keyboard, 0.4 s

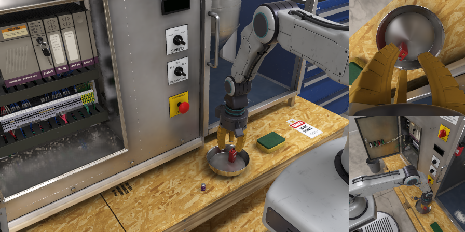R 170 704 895, -2 100 6, -96 -1 -29, 41. Camera 1390, -2 54 84, 100 3 0

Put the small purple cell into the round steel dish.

> a42 r10 s49 k2 q13 l1 x1
